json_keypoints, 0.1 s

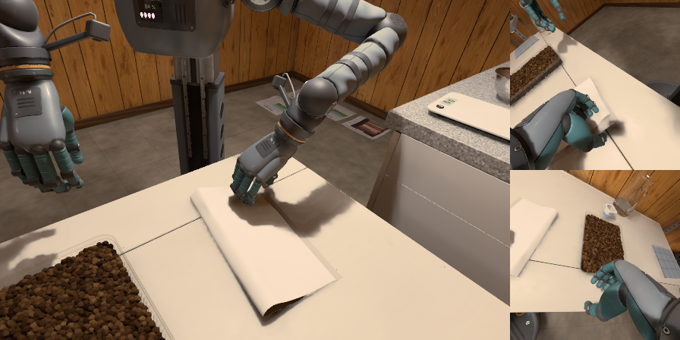R 414 -55 888, -22 1 -98, 91 37 -20, 36, tips 15 22 124, 21 73 125, 4 72 125, -12 73 122, -28 75 109. L 267 220 781, -22 3 -97, -52 84 15, 42, tips 15 -18 125, 21 -75 126, 4 -76 125, -13 -76 121, -28 -78 109. Camera 771 253 1192, -80 -6 -60, -12 99 6
{"right": {"points": [440.9, -55.5, 1004.8, 389.0, -65.2, 893.5, 439.5, -44.6, 882.1], "thumb": [14.8, 21.7, 124.4], "index": [21.0, 72.7, 125.4], "middle": [4.0, 72.0, 125.2], "ring": [-12.5, 73.3, 122.1], "little": [-27.6, 74.7, 109.1]}, "left": {"points": [293.9, 215.8, 897.8, 250.8, 245.8, 785.5, 283.6, 193.4, 776.3], "thumb": [15.1, -18.1, 124.8], "index": [21.0, -75.4, 125.5], "middle": [3.8, -75.8, 124.7], "ring": [-12.7, -76.2, 121.4], "little": [-28.0, -78.3, 109.1]}}

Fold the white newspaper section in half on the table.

{"right": {"points": [440.9, -55.0, 1005.0, 389.1, -64.7, 893.7, 439.4, -44.2, 882.3], "thumb": [14.8, 21.9, 124.3], "index": [20.9, 72.6, 126.2], "middle": [3.9, 71.9, 125.2], "ring": [-12.7, 73.4, 122.3], "little": [-27.6, 75.4, 109.5]}, "left": {"points": [281.5, 231.8, 894.0, 238.8, 264.0, 782.2, 269.2, 210.2, 772.6], "thumb": [15.2, -18.1, 124.8], "index": [20.9, -75.4, 125.6], "middle": [3.7, -76.3, 126.0], "ring": [-12.8, -76.6, 121.6], "little": [-27.9, -78.4, 109.1]}}
